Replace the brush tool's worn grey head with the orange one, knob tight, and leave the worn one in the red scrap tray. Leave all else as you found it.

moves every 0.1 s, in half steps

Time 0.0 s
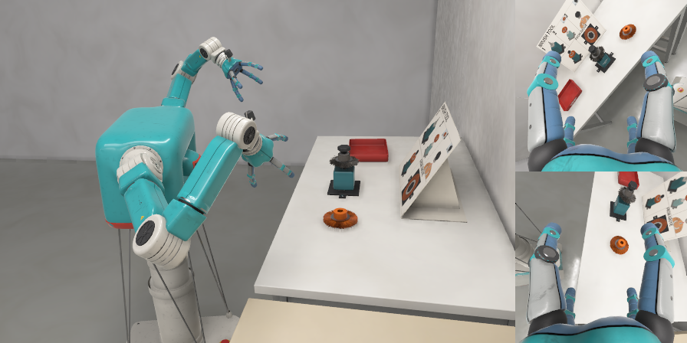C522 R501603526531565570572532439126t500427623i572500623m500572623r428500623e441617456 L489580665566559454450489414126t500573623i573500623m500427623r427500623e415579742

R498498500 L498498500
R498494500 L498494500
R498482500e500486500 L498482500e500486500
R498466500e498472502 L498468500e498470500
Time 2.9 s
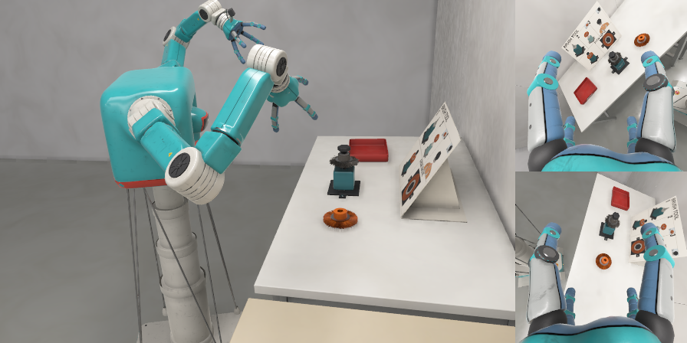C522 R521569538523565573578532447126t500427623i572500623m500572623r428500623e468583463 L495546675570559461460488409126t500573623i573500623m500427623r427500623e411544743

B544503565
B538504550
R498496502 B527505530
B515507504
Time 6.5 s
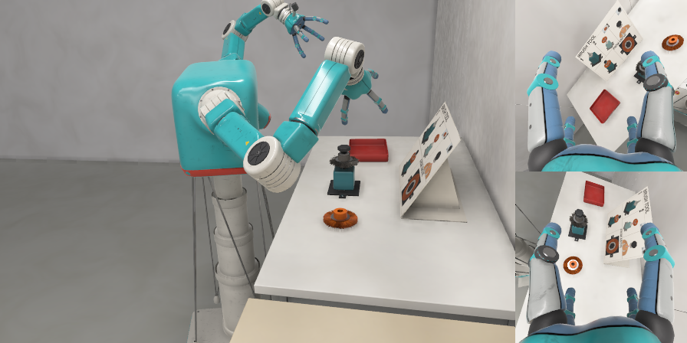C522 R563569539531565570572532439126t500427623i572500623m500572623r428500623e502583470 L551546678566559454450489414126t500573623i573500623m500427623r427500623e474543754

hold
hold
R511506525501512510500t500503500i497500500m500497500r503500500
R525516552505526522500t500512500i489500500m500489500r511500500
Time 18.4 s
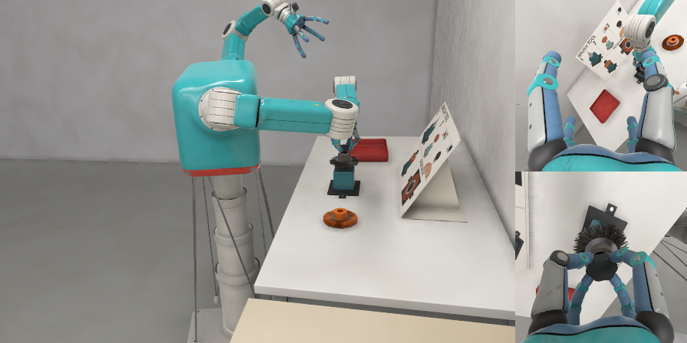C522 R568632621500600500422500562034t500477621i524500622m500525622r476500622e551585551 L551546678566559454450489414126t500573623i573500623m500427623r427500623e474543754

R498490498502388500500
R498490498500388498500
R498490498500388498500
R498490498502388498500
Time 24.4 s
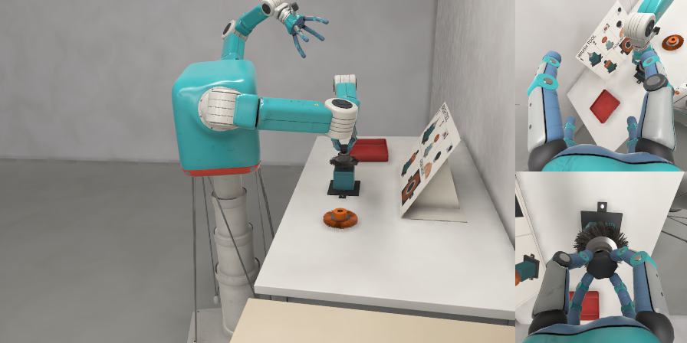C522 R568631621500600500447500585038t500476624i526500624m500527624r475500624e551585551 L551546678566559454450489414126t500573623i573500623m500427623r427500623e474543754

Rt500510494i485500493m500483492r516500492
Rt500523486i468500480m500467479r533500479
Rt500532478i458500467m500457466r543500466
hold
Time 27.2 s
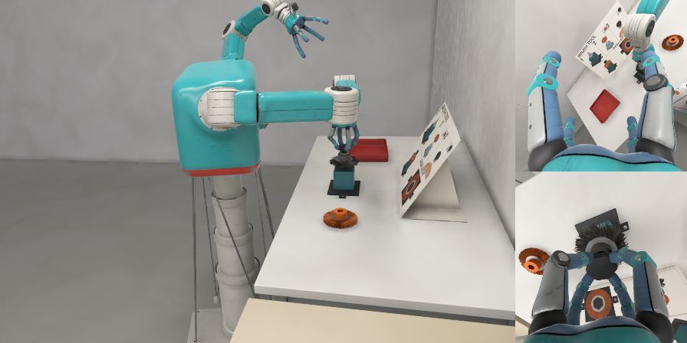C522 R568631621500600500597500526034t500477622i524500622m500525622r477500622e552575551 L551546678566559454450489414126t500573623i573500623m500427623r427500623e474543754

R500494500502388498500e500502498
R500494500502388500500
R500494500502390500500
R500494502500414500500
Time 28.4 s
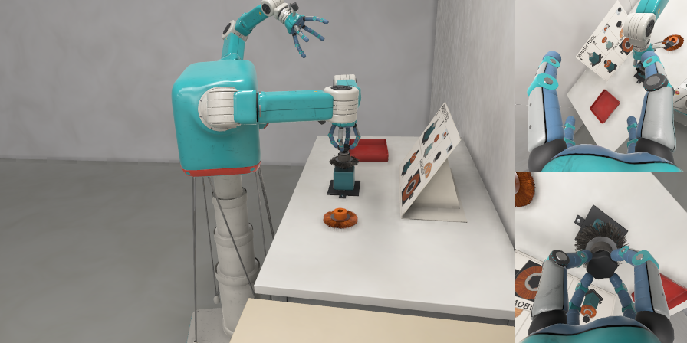C522 R568631621500600500547500588040t500474622i527500622m500527622r474500623e552575551 L551546678566559454450489414126t500573623i573500623m500427623r427500623e474543754

R498496500500548500500t500497500i502500500m500503500r497500500
R498498500500572502500
R498498500500594502500m500501500
R498498500498604502500t500498500i502500500m500501500r497500500
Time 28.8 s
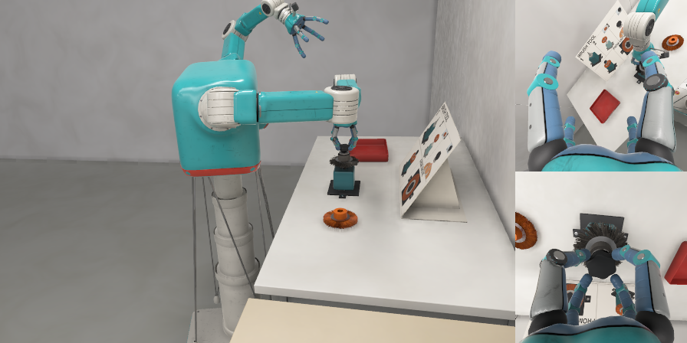C522 R568630621500600500582500557044t500472622i529500622m500529622r472500623e552575550 L551546678566559454450489414126t500573623i573500623m500427623r427500623e474543754

R498498500498604500500m500502500
R498498502500604500500t500498501i502500501m500502501
R498498500500606500500t500498501e500510500
R498498500500606502500r499500501
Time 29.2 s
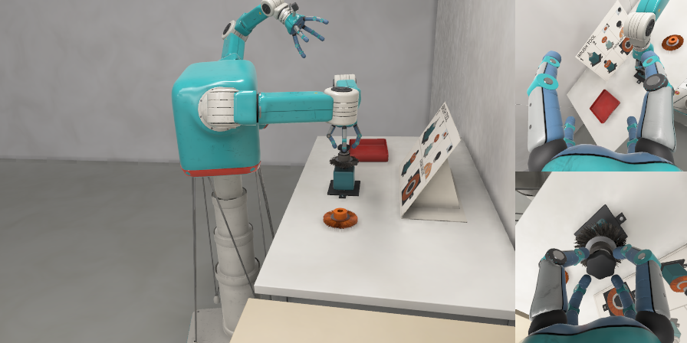C522 R568630621500600500598500483049t500469623i531500623m500531623r469500623e552576550 L551546678566559454450489414126t500573623i573500623m500427623r427500623e474543754

R498498500500606502500i501500500
R500496500498606500500
R500496500498606500500
R498496500500606502500
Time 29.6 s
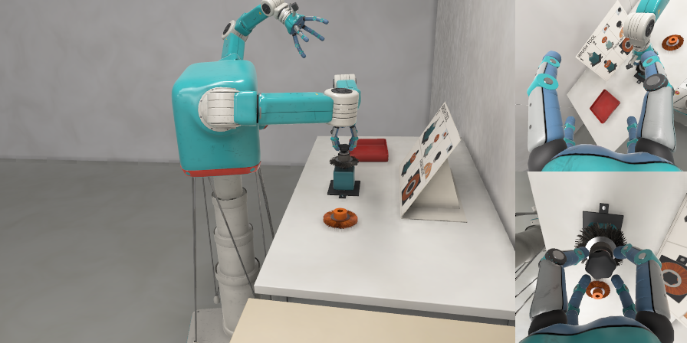C522 R568630621500600500549500413049t500469623i532500623m500531623r468500624e552577551 L551546678566559454450489414126t500573623i573500623m500427623r427500623e474543754

R498498498500606502500e500512502
R498498498498604500500
R498498500498604500500
R498498500500606502500
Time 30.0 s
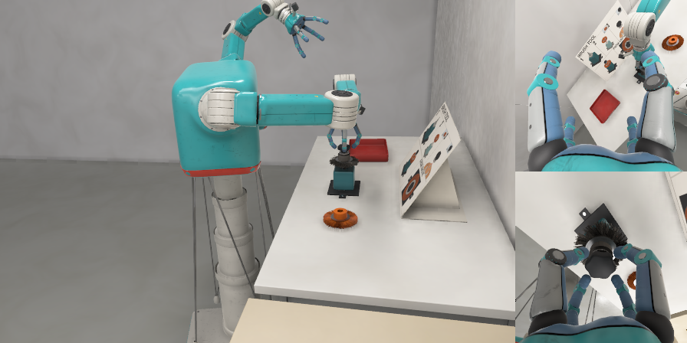C522 R568630621500600500474500403049t500469623i532500623m500531623r468500624e552578550 L551546678566559454450489414126t500573623i573500623m500427623r427500623e474543754

R500498500500606502500
R500498500498606500500
R498496500498606500500
R498496500498606502500e498514504
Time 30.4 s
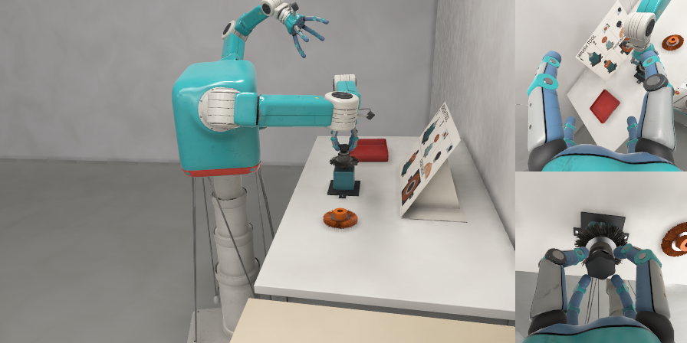C522 R568630621500600500413500450049t500469623i532500623m500531623r468500624e552580550 L551546678566559454450489414126t500573623i573500623m500427623r427500623e474543754

R500498500500606502500
R498500500500604500500
R498498500498604500500
R498496500498606502500
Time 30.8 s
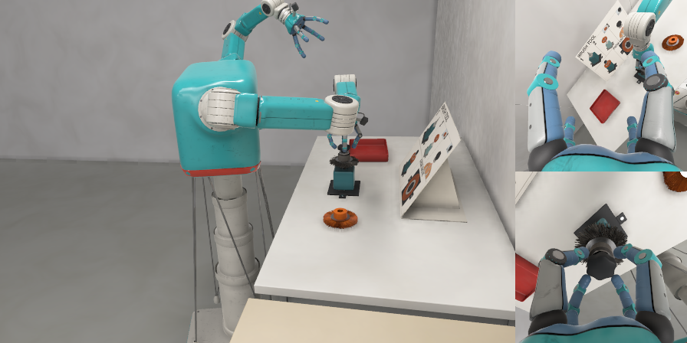C522 R568631621500600500401500515049t500469623i532500623m500531623r468500624e551582551 L551546678566559454450489414126t500573623i573500623m500427623r427500623e474543754

R498498500498606502500
R498498500498606502500
R500498500500600500500t500504500i496500500m500495500r505500500
R500498500500570500500t500512500i488500500m500488500r513500500
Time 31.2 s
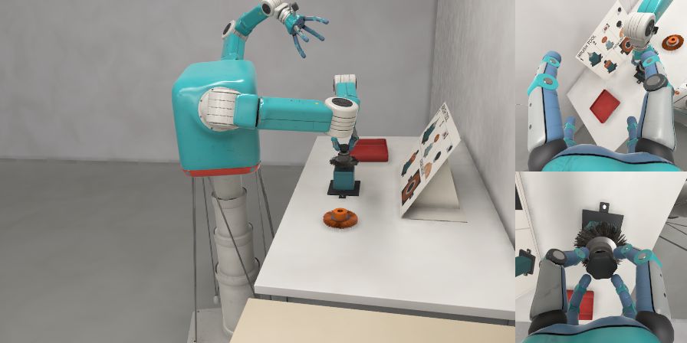C522 R568631621500600500439500580048t500469623i531500623m500531623r469500624e551584551 L551546678566559454450489414126t500573623i573500623m500427623r427500623e474543754

R498496500500536500500t500512500i488500500m500488500
R498496500500514500500t500503499i494500498m500494498r506500498
Rt500514492i478500488m500476487r523500487
Rt500522486i469500480m500466478r533500478
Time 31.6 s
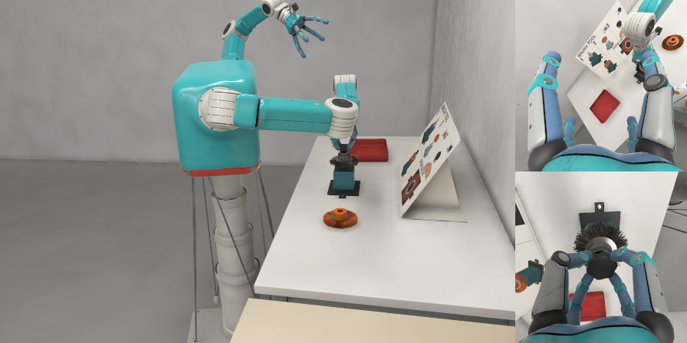C522 R568631621500600500454500589037t500475623i525500623m500526624r475500624e551585551 L551546678566559454450489414126t500573623i573500623m500427623r427500623e474543754

Rt500523486i467500479m500465477r534500477
R498496500500492500500t500521488i469500481m500467479r532500480
R498494500500454500500m500466479e500500502
R498494500500412498500t500520489
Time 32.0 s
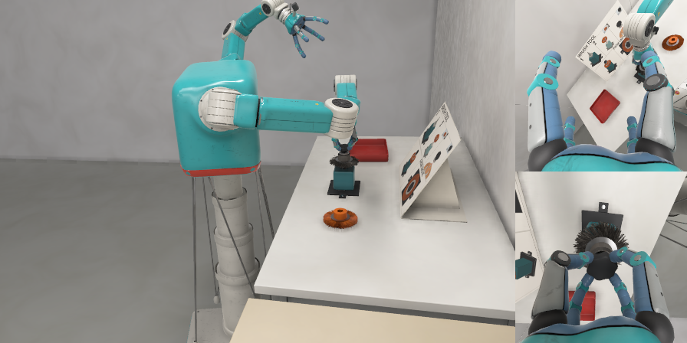C522 R568631621500600500435500576035t500477622i525500622m500526623r476500623e551585551 L551546678566559454450489414126t500573623i573500623m500427623r427500623e474543754

R498494500502392498500t500521487i467500479m500464477r533500478
R498494500502388498500t500520489i469500481m500466479r532500480
R498494500500388498500t500523487i466500478m500463475r535500476
R496494500500388498500t500521488i468500480m500465477r534500478
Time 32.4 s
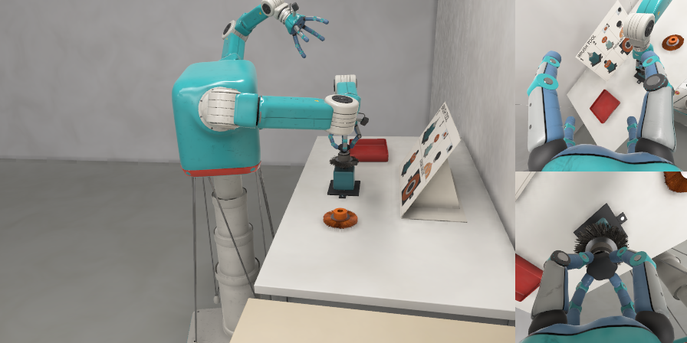C522 R568631621500600500401500514035t500477622i524500622m500526623r476500623e551582551 L551546678566559454450489414126t500573623i573500623m500427623r427500623e474543754

R496494500502386498500t500524486i465500476m500461473r537500474
R496494498502386498500t500527483i461500472m500458469r540500470
R498494498502388498500t500528481i460500469m500457466r541500467
R498494498502386498500
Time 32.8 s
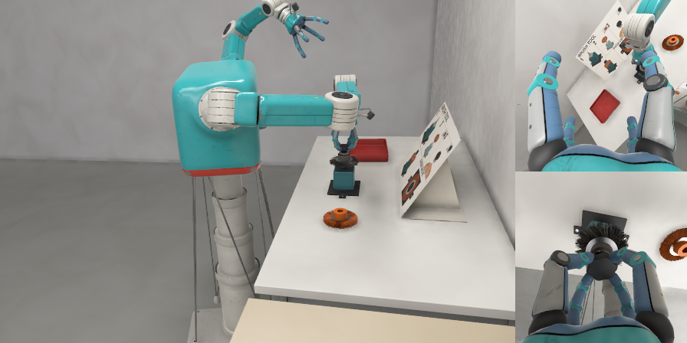C522 R568631621500600500430499429035t500477621i524500622m500525622r476500622e552580551 L551546678566559454450489414126t500573623i573500623m500427623r427500623e474543754

R498494498502386498500t500528482
R498492498502388498500e500498498
R498492496502388498500
R498494496502388498500
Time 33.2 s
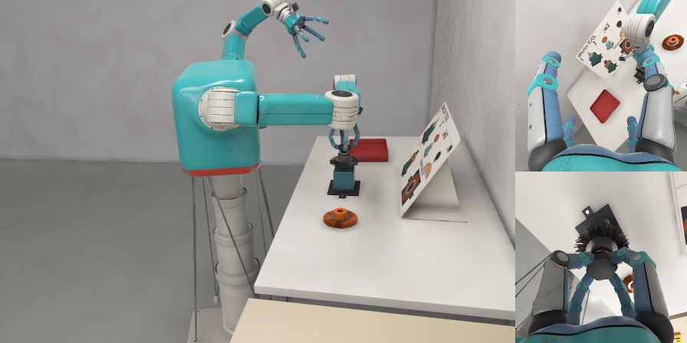C522 R568631621500600500496500400035t500477621i524500622m500525622r476500622e552579551 L551546678566559454450489414126t500573623i573500623m500427623r427500623e474543754

R500492496502388498500
R500492498502386498500
R500492498502386498500
R500492498502388498500
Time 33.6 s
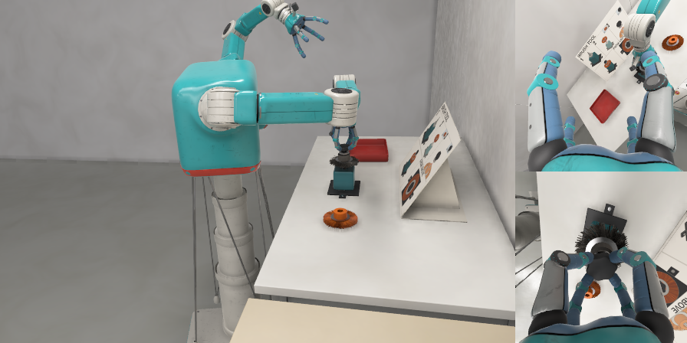C522 R567631621500600499578500437035t500477621i524500622m500525622r476500622e552577551 L551546678566559454450489414126t500573623i573500623m500427623r427500623e474543754

R500494498502388500500
R502492498502388500500
R502492498502388498500
R502492498502388498500i460501470m499458468r541501467
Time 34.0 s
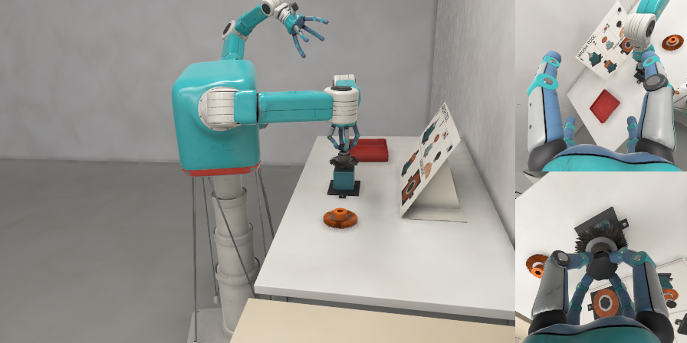C522 R567631621500600499599500515035t500477622i524500622m500525622r476500622e552575551 L551546678566559454450489414126t500573623i573500623m500427623r427500623e474543754

R502492500502386500500
R502492500502386500500e500502500
R500492500502388500500
R500492500502396498500
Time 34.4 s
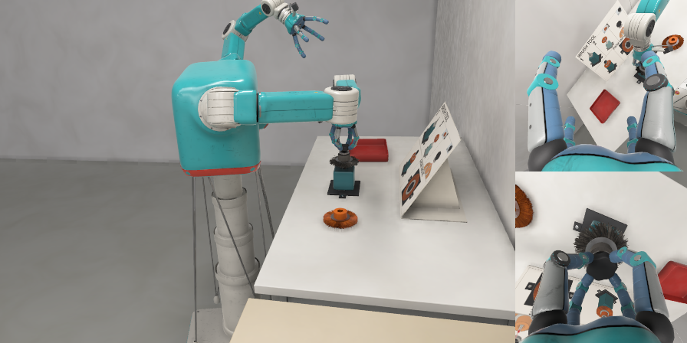C522 R568631621500600500556500583035t500477621i524500622m500525622r476500622e552575550 L551546678566559454450489414126t500573623i573500623m500427623r427500623e474543754

R500492502502434500500
R500492502500474500500
hold
hold
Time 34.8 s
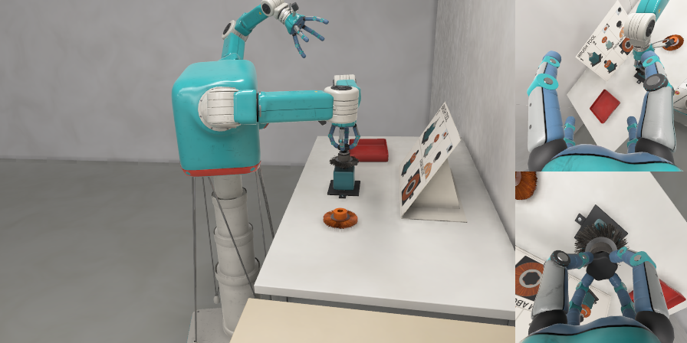C522 R568631621500600500538500593035t500477621i524500622m500525622r476500622e552575550 L551546678566559454450489414126t500573623i573500623m500427623r427500623e474543754

R500494502500504500500t500522488i467501480m499465478r534501478
R500494502500508500500t500508497i487500495m500486495r513500495
R500492502500510500500t500499500i501500500m500501500r499500500
R500494502500514500500t500498500i501500500m500502500r498500500
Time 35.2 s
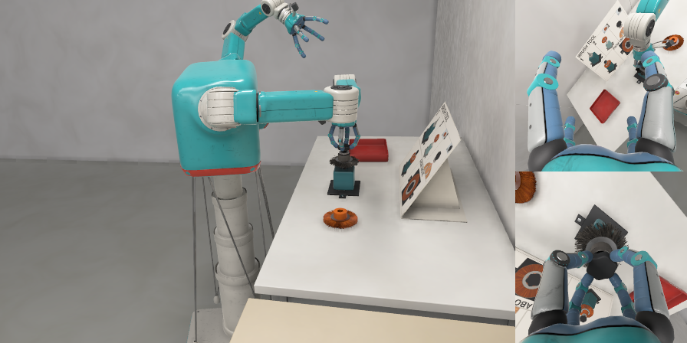C522 R568630621500600500542500591039t500475622i526500623m500527623r474500623e552575551 L551546678566559454450489414126t500573623i573500623m500427623r427500623e474543754

R500494502500530500500t500497500i502500500m500502500r497500500
R498496500500548500500t500498500i502500500m500503500r497500500
R498498500500574502500t500498499i502500499
R498498500500596502500r497500500
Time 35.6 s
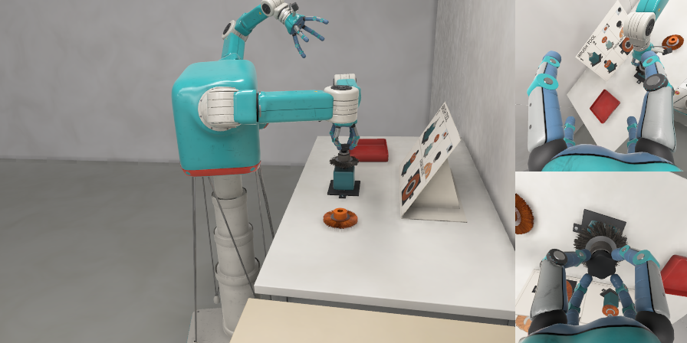C522 R568630621500600500570500571044t500472622i528500623m500529623r472500623e552575550 L551546678566559454450489414126t500573623i573500623m500427623r427500623e474543754

R498498500500606502500t500498500i502500500m500502500r497500500
R498498500498606502500t500498501i502500501
R498498500498608502500t500498501i502500501
R498498500498608500500t500498501m500501500
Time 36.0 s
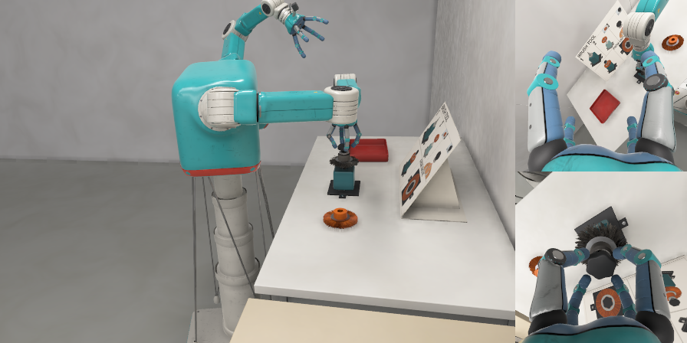C522 R568630621500600500600500491048t500470622i531500623m500531623r469500623e552575551 L551546678566559454450489414126t500573623i573500623m500427623r427500623e474543754

R498498500500608500500e500510500
R498498500500608500500i501500500
R498498500500608502500
R500496500498608502500
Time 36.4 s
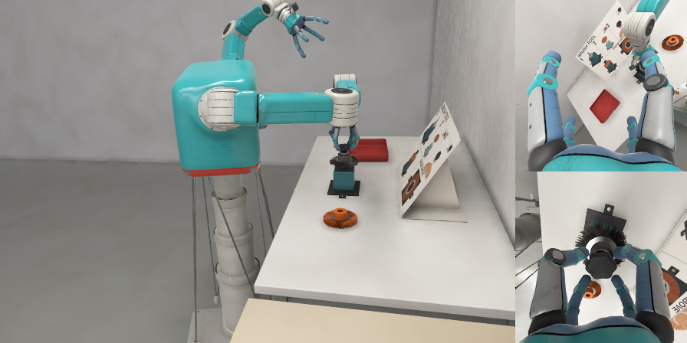C522 R568630621500600500563501422049t500469623i531500623m500532623r469500623e552577550 L551546678566559454450489414126t500573623i573500623m500427623r427500623e474543754

R500496500498608500500
R500496500498606500500
R498498498500606500500e500512500
R498498500500608502500
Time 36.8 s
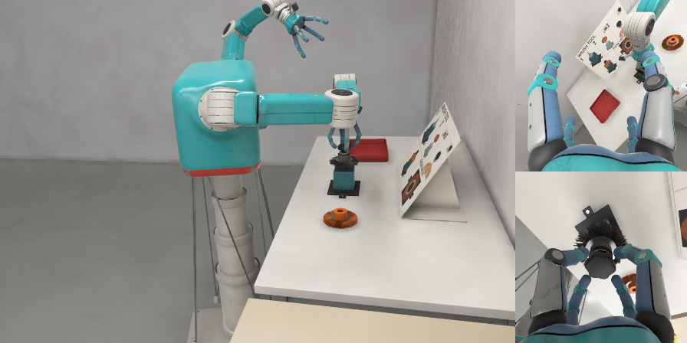C522 R568630621500600500499500400049t500469623i532500623m500532623r469500623e552578550 L551546678566559454450489414126t500573623i573500623m500427623r427500623e474543754

R498498500500608502500
R498498500498608500500
R498498500498608500500
R498496500498608502500
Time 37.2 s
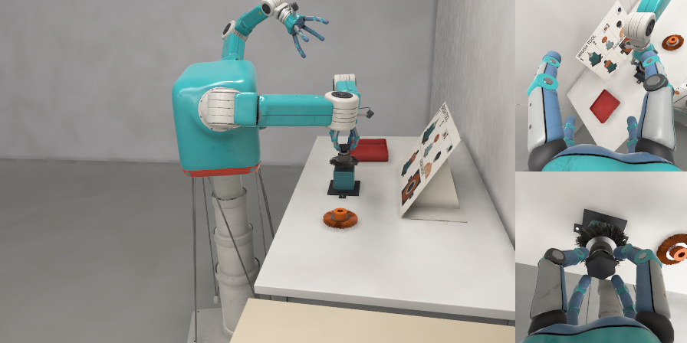C522 R568630621500600500428500431049t500469623i532500623m500532623r469500623e552579550 L551546678566559454450489414126t500573623i573500623m500427623r427500623e474543754

R500496500500608502500
R500498500500608502500e498514500
R498498500498608502500
R498498500498608500500
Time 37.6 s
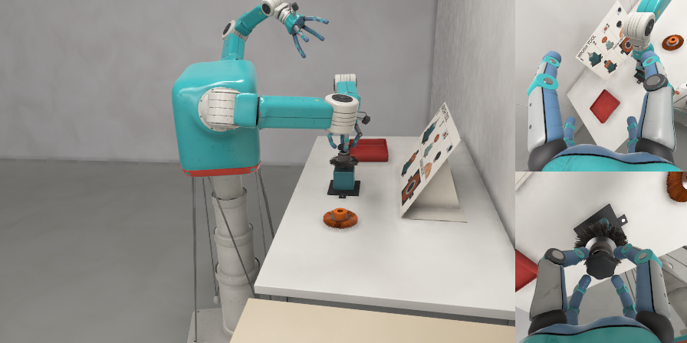C522 R568630621499600500400499504049t500469623i532500623m500532623r469500623e551581551 L551546678566559454450489414126t500573623i573500623m500427623r427500623e474543754

R498498500498608500500
R498498500498606502500
R498498500498606502500
R500498500500602500500t500504500i496500500m500496500r504500500e496520502
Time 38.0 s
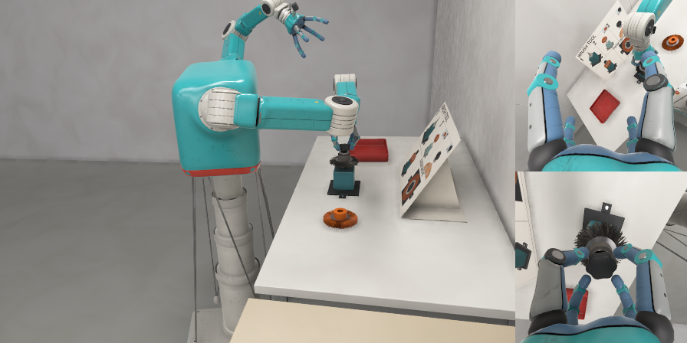C522 R568630621500600500440500580049t500469623i532500623m500531623r469500623e551583551 L551546678566559454450489414126t500573623i573500623m500427623r427500623e474543754

R500498500500572500500t500511500i488500500m500488500r511500500
R498498498500538500500t500511500r511500500
Rt500503499i495500499m500495499r505500499
R498498500500504500500t500513493i480500490m500480490r519500490
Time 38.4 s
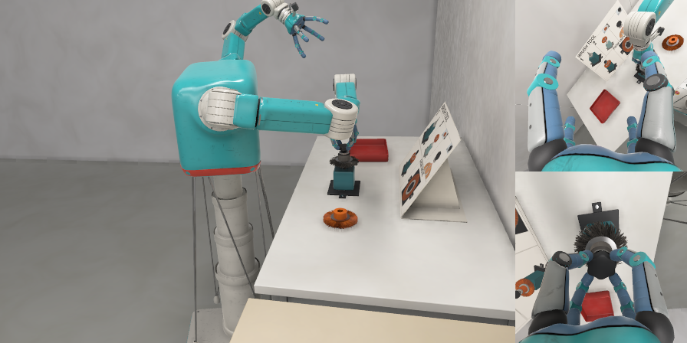C522 R568630621500600500462500593037t500475623i526500624m500526624r475500624e551585551 L551546678566559454450489414126t500573623i573500623m500427623r427500623e474543754

Rt500525485i465500476m500464475r535500476
Rt500531479i458500466m500457465r542500466
R500496500500492500500i459500467m500458467r541500468
R500494500500456500500i459500468
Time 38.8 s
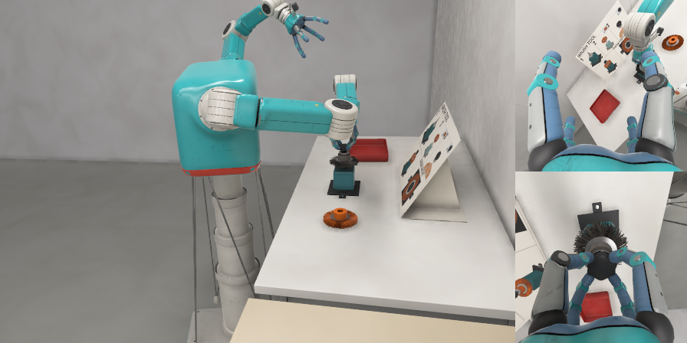C522 R568631621500600500457500590034t500477622i524500622m500524622r477500622e551585551 L551546678566559454450489414126t500573623i573500623m500427623r427500623e474543754

R498494500500416498500t500529481
R498494500502398498500
R498494500502394498500
R498494500500392498500
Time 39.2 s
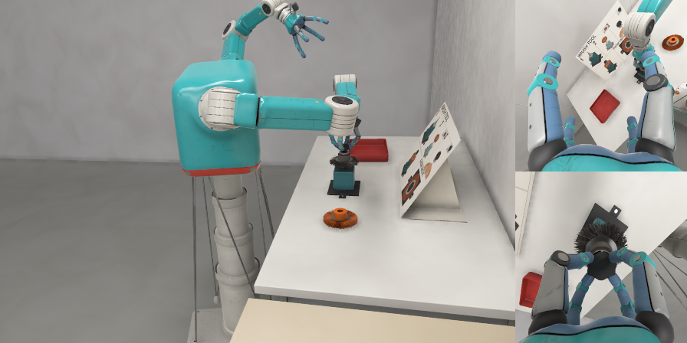C522 R568631621500600500407500538034t500477622i524500622m500524622r477500622e551583551 L551546678566559454450489414126t500573623i573500623m500427623r427500623e474543754

R498492500500394498500
R498492500502394498500
R498492498502394498500
R498492498502392498500
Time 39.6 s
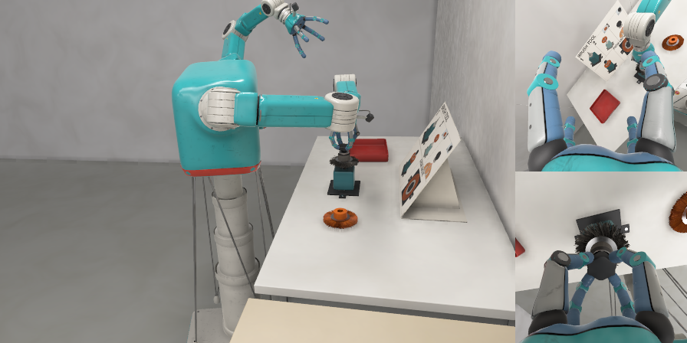C522 R568630621500600500408500461034t500477622i524500622m500524622r477500622e552580551 L551546678566559454450489414126t500573623i573500623m500427623r427500623e474543754

R498492498500394498500
R498492498502394498500
R498492498502394500500e500498498
R500492498502392500500
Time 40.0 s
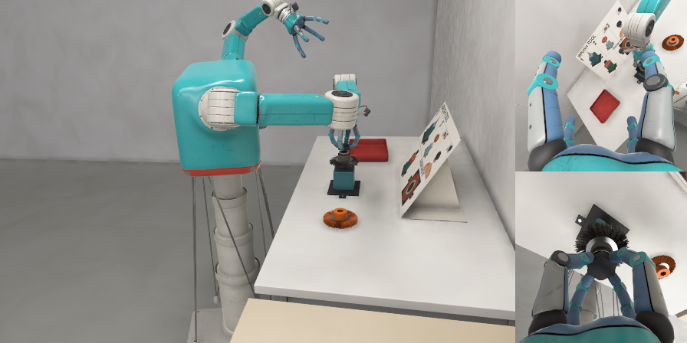C522 R568630621500600500462499407034t500477622i524500622m500524622r477500622e552579551 L551546678566559454450489414126t500573623i573500623m500427623r427500623e474543754

R500492498502392498500
R500492498502394498500
R500492498502394498500
R500490498502394498500
